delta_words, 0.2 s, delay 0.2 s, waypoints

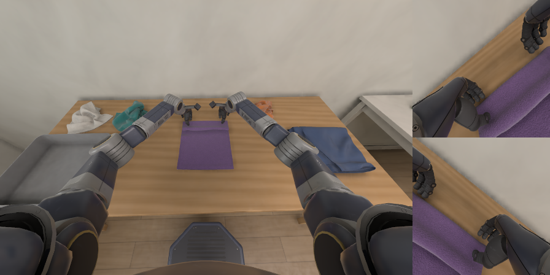R 94 586 601, -7 100 -4, -11 3 99, 33, tips 15 23 124, 21 71 126, 4 71 126, -12 71 122, -28 73 109. L -105 595 594, 6 100 -5, -11 -5 -99, 33, tips 15 -23 124, 21 -71 125, 4 -71 125, -12 -71 122, -28 -73 110. Base. Head 0 52. Camera 1427, 0 79 62, 100 0 0

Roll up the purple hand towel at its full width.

R down 23 near 2 tipnear 1 close 2t500500500i500499500m500500500r500501500l500500500 L down 14 away 1 tipaway 0 close 1t500497500i500501499m500501500r500502500l500502500 B500500500 E501500
